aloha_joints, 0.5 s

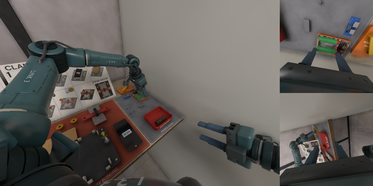R joints 15 47 -18 136 73 -57 77, 394 -92 73, 42 80 -43, -20 -39 -90, 50. L joints 114 44 -121 87 -75 61 9, 569 246 52, 25 -13 -96, 47 88 0, 64. Torso joints 313. Base. Head 25 36. Camera 109 38 396, 74 35 -58, 43 -90 0
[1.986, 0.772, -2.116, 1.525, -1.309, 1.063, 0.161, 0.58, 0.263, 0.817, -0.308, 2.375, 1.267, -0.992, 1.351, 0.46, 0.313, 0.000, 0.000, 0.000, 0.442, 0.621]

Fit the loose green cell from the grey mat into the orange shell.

[1.955, 0.778, -2.126, 1.540, -1.342, 1.014, 0.179, 0.48, 0.264, 0.817, -0.308, 2.374, 1.267, -0.992, 1.351, 0.46, 0.313, 0.000, 0.000, 0.000, 0.440, 0.620]
